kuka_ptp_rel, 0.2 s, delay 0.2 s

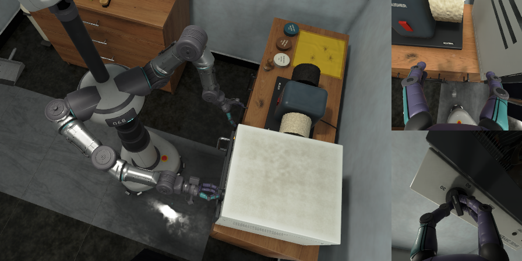R joints 85 -14 92 36 65 -2 66, 518 182 275, 64 77 0, -56 47 -68, 4, tips 0 -8 95, 8 7 96, -8 10 97. L joints 164 25 -40 137 9 31 76, 261 425 172, 50 50 -71, 70 -71 0, 83, tips 0 48 96, 8 -48 97, -8 -47 97. Torso joints 322. Camera 629 46 1189, -35 18 -92, 45 89 0

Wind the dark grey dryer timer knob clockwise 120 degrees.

R: GRIP(0.0)
R: SET_thumb({thumb_x 0.0, thumb_y -0.5, thumb_z 2.0})
R: SET_middle({middle_x 0.0, middle_y 0.3, middle_z 0.9})
